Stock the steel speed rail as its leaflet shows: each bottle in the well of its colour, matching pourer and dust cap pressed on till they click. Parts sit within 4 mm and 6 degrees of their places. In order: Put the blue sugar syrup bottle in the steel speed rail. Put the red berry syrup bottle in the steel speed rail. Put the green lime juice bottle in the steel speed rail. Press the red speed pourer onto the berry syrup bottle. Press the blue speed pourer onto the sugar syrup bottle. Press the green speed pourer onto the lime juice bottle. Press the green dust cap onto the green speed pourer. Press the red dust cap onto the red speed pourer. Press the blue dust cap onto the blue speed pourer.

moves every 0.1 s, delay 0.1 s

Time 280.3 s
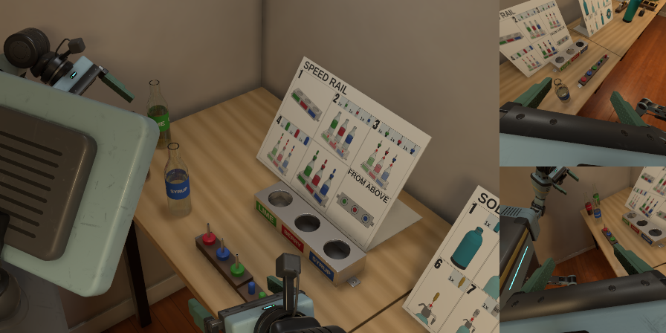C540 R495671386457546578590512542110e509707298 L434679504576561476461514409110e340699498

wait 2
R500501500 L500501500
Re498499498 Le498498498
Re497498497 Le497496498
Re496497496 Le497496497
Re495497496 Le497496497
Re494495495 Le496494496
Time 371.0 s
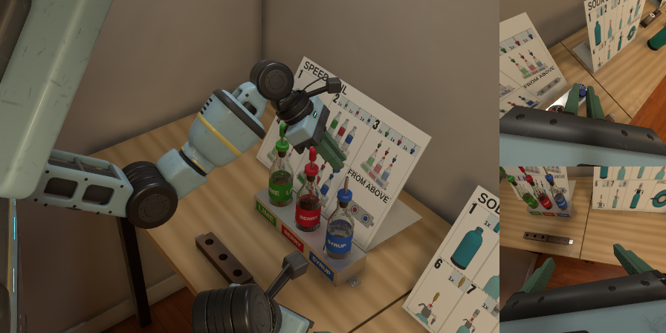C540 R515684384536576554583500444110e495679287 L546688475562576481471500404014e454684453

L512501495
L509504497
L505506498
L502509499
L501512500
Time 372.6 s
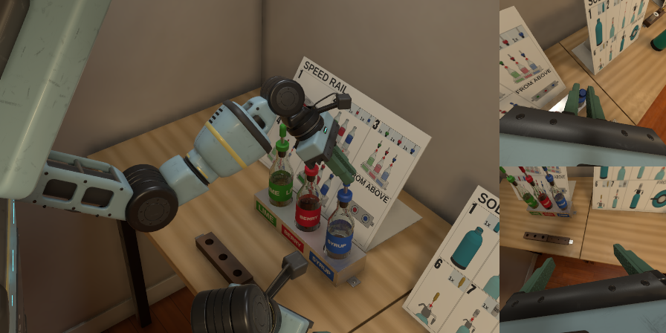C540 R515683383536576554583500444110e495679287 L551695473563575481471500404014e455685451

hold
hold
L501517500
hold
L500516500
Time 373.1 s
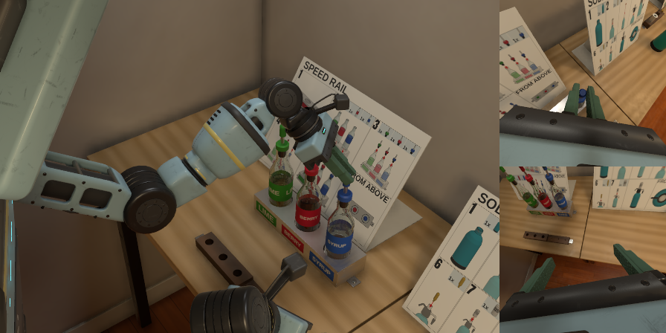C540 R515684383536576554583500444110e495679287 L551695473564574481471501404014e454685450

L500510500
L501503500
L501502500
L500502500500500501514
hold
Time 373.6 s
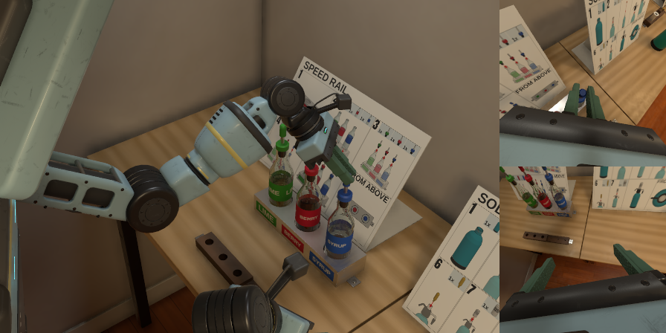C540 R515684383536576554583500444110e496679287 L551695473563576481471500404014e455685451

hold
hold
L499500500500500500505
L495500501
L488499503500500500516
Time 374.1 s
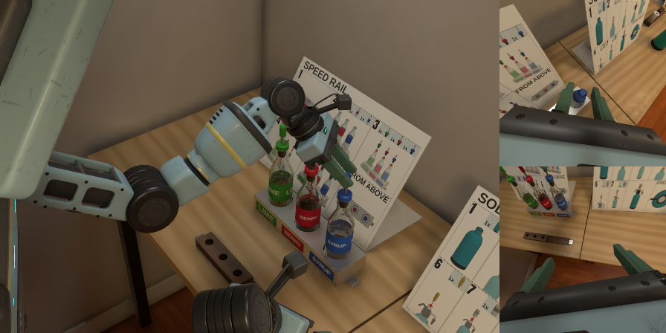C540 R515683383536576554583500444110e496679287 L551695473563576481471500404033e455685450

L477498507e487513506
L466497509500501500522
L457497508
L453498505500500501522
L455500504500500501500
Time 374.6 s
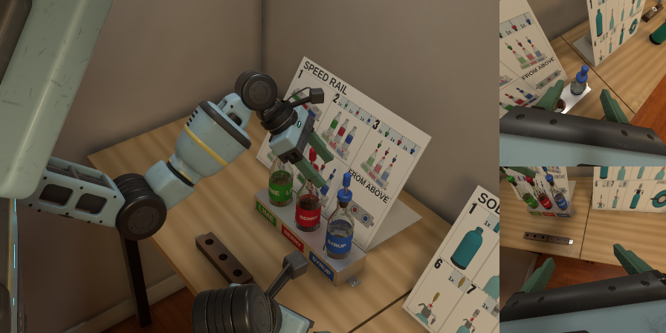C540 R515683384536576554583500444110e495679287 L537693476563575481470500405069e447693452

L461501503500501501507
L472502502
L483502501
L492501500
hold
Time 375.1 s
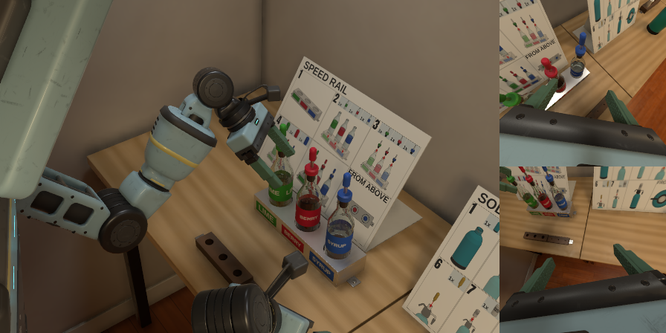C540 R515683383536576554583500444110e495679287 L518693478562576481470500405090e438701452

hold
hold
hold
hold
hold
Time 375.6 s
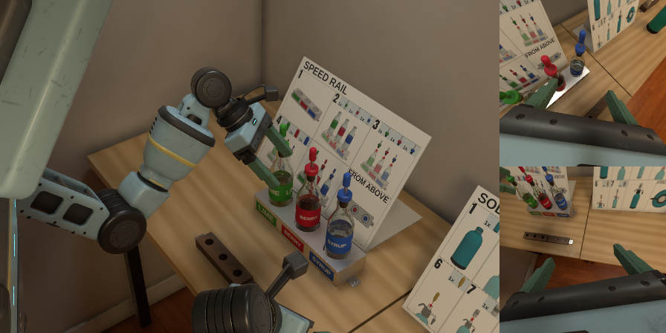C540 R515684383536576554583500444110e495679287 L518693478562576480470500405090e438701452

hold
hold
hold
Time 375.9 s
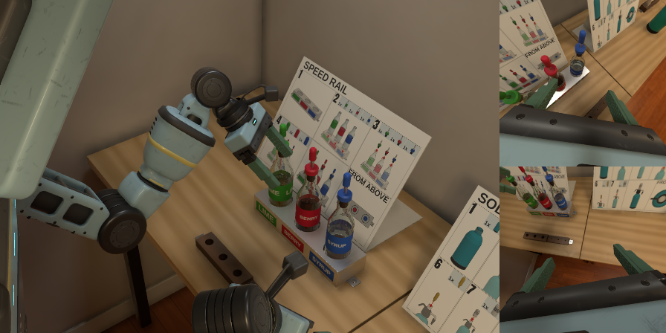C540 R515684383536576554583500444110e495679287 L518693478562576480470500405090e438701452

hold
hold
hold
hold
hold
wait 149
done
